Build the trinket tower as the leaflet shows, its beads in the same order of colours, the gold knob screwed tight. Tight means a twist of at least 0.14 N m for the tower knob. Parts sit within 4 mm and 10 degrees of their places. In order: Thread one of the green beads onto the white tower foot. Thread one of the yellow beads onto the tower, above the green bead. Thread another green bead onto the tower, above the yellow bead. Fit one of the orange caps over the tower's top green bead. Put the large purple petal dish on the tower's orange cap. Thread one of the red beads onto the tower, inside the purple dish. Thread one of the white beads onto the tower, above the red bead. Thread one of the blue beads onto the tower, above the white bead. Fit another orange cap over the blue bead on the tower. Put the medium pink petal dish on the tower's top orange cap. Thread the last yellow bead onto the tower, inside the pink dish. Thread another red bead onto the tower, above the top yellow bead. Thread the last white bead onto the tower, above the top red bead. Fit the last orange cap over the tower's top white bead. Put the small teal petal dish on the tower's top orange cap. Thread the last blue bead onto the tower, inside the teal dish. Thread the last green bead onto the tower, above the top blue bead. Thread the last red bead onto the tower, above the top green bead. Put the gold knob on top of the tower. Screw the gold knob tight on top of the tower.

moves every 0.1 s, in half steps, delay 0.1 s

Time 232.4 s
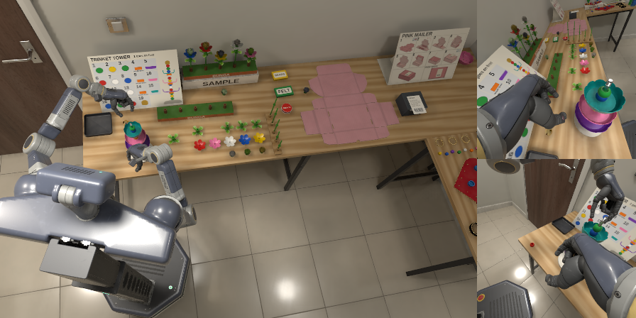C566 R409873396469592475437500578029t515515625i515575626m506543574r490540566l479539560e471879341 L398864457525591466420500440023t515480624i515427625m506456574r490460566l479461559e327840396

R422566506500498503500t500504500i500499500m501500500r500500499l501500500
R423566516500498503500r500500501l500500501
R425566522t500502500i500501500m500500501r500500501l500500501
R427566524500498503500t500501500i500501500
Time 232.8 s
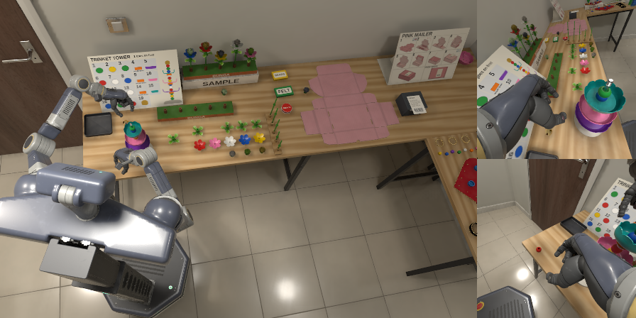C566 R392888399469591473436501576025t515518625i515573626m507543574r490540566l479539560e468879341 L398864457525591466420500440023t515480624i515427625m506456574r490460566l479461559e327840396

R432562524t500501500
R440554523
R450546519501500501500
R457536515
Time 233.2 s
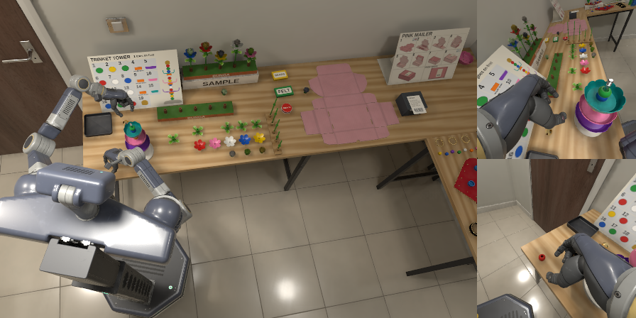C566 R378901403469591472434500575025t515519625i515574626m506543574r490540566l478539560e466877347 L398864457525591466420500440023t515480624i515427625m506456574r490460566l479461559e327840396

R465528513
R474522510
R483516508501500501500
R487510504
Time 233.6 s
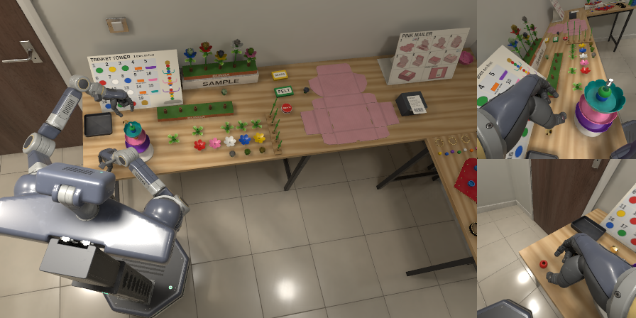C566 R371906406469591473434500575025t515519625i515574626m506543574r490540566l478539560e464876350 L398864457525591466420500440023t515480624i515427625m506456574r490460566l479461559e327840396

R491506502
R496504501499500501500
hold
hold
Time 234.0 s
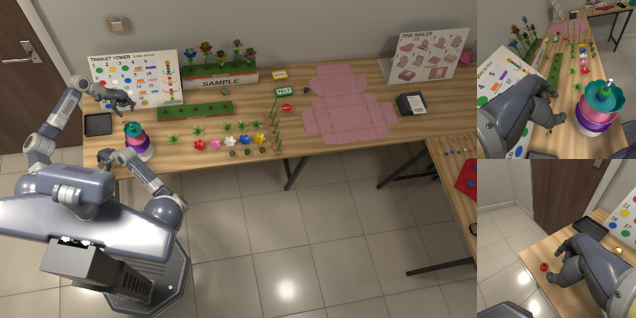C566 R370907406468590472434500575025t515519625i515574626m506543574r490540566l478539560e463876352 L398864457525591466420500440023t515480624i515427625m506456574r490460566l479461559e327840396

R501498499
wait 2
R496514493
R491530487
R489540483
R488542484
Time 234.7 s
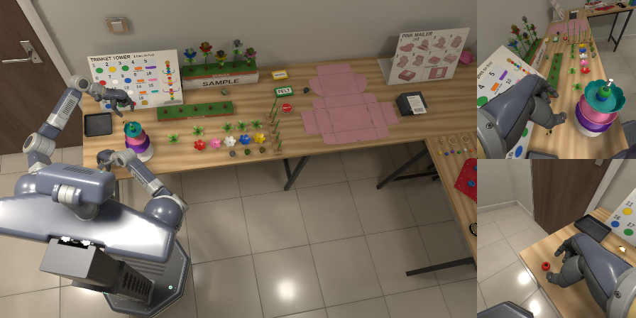C566 R369912405468591472434500575025t515519625i515574626m506543574r490540566l478539560e462876350 L398864457525591466420500440023t515480624i515427625m506456574r490460566l479461559e327840396

R489534485
R493522490e503498503
R497510494
hold
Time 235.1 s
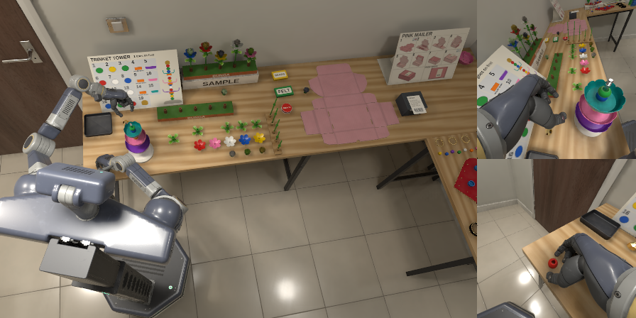C566 R366918403468590472434500575025t515519625i515574626m506543574r490540566l478539560e462876350 L398864457525591466420500440023t515480624i515427625m506456574r490460566l479461559e327840396

hold
R500502497 Lt500501501i500498501m500500501
Lt500508502i501490502m499499510
Lt500519501i501479501m498487533
Lt500526499i504477499m498459547
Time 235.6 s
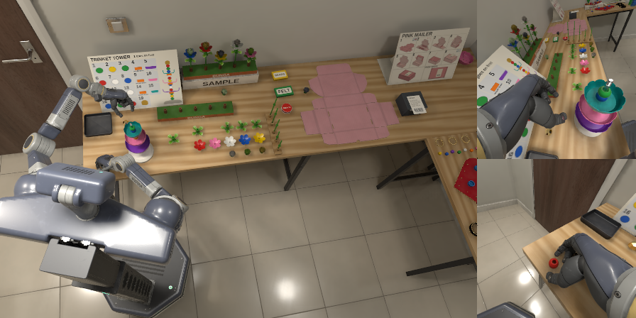C566 R366918403468590472434500575025t515519625i515574626m506543574r490540566l478539560e462876350 L398864457525591466420500440031t515485626i516420627m506456581r490460566l479461559e327840396

Lt500524497i506482498m500446538
Rt499501499 Li507488497m502453515
Lm502473501
Li502497499m501489499
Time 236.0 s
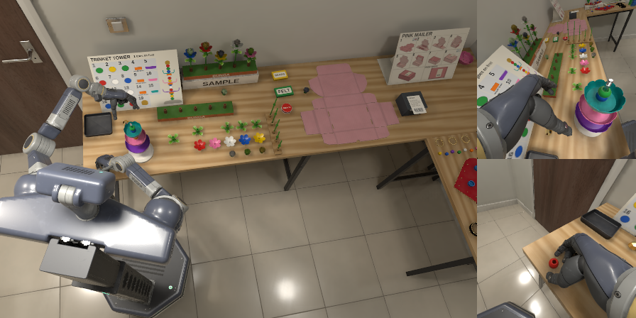C566 R366918403468590472434500575025t515519624i515574626m506543574r490540566l478539560e462876350 L398864457525591466420500440096t515511623i523397625m506400626r490460566l479461559e327840396

Rt499502500
hold
Rt500505500i500495500 Lt500490501i500505500m500506500
Lt500484502i500512501m500512500
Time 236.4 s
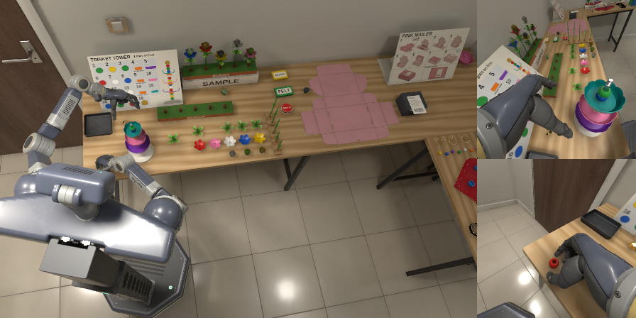C566 R366918402468590472434500575024t515519624i515574626m506543574r490540566l478539560e462876350 L398864457525591466420500440096t515512623i524396625m506394625r490460566l479461559e327840396

Rt500504500i500495500 Lt500485501i500510500m500512500
Rt500503501i500494500 Lt500489500i500506499m500512500
Rt500503501i500494500 Lt500490500i500507499m500512500
Rt500504500i500494500 Lt500490500i500510500m500512500
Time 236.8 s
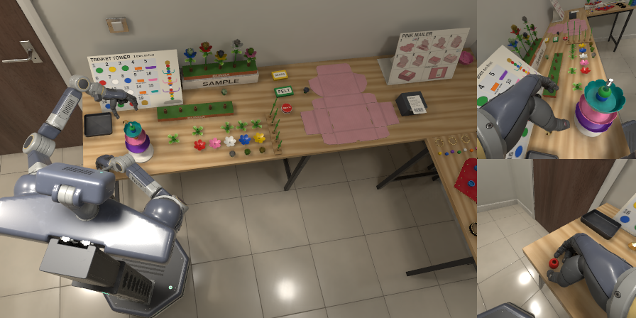C566 R366918403468590472434500575017t516523625i515568626m506543574r490540566l478539560e462876350 L398864457525591466420500440069t515493625i523409626m506410625r490460566l479461559e327840396

Rt499506500i500494500 Lt500495500i500510500m500506500
Rt499507500i500494500 Lt500497500i500504500m500505500
R501502499i500493500 Lt500498500i500504500m500504500
Rt499504499i500497499 Li500501500m500502500
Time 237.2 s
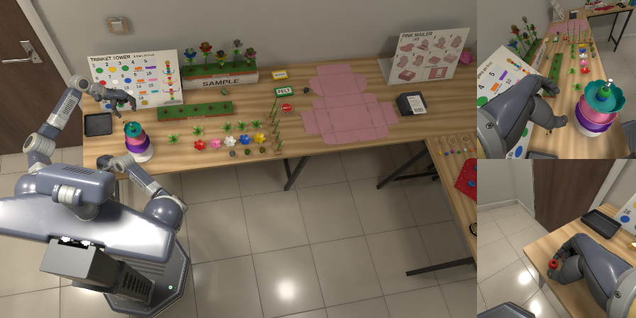C566 R366918402468590472434500575011t516526626i515561626m506543574r490540566l478539560e462876350 L398864457525591466420500440051t515486625i523419626m506420625r490460566l479461559e327840396

Rt499508498i501493498m500500499r500500498l501500499 Lt500501500m500501500
Rt499510497i501492497m500500497r500500497l501500497 Lt500498500i500502500m500502500
R501494499t499512497i501491497r500500497 L500506500501500501500t500500499i500501500m500501500
R501470499m500500497r500500497l500500497 L493526507507498505500t500499500i500501500
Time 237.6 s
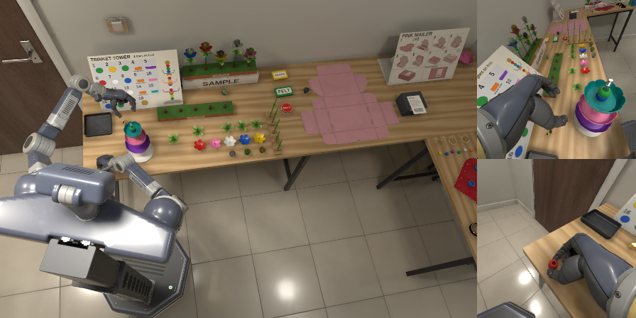C566 R366918402468590472434500575010t516527625i516560626m506543572r490540564l479539558e462876350 L398864457525591466420500440048t515485625i523421626m506422625r490460566l479461559e327840396

R506442497t500508498i501493498m500500497r500500497 L485548514512498510500
R516420496t502507499i501494499m500500497l500501498 L479566519518496514500
R526410495m500500497r500501498 L478578523521494516500
R538406495i501493498 L476582524521496516500e498522486
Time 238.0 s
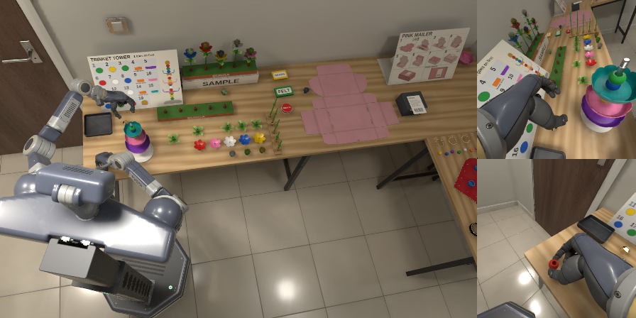C566 R368905402468591472434500575010t515528625i515561626m506544569r490540561l479540555e463876351 L394876462519595476421500438048t515485625i523421626m506422625r490460566l479461559e327845393

R547404495t501508498i501492497r500501499 L476580524521496516500e498520486
R551402494 L478572523519496515500
R551400494t500509498i501491498m500500499r500501499l500500499 L481562518516496512500
R550402492t501510498i502491498 L485552514512496510500
